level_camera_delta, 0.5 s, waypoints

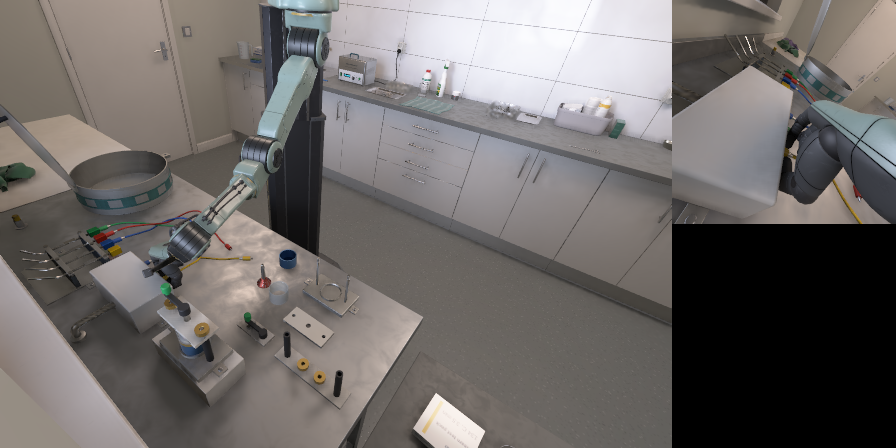R -430 709 647, -13 99 1, -72 -10 69, 6, tips 19 38 126, 24 73 130, 8 54 77, -13 51 68. Base. Camera 745, 4 59 80, 100 -7 0

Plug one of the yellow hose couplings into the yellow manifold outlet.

R499500500500500500508t502495502i498508501m500499511r500498510
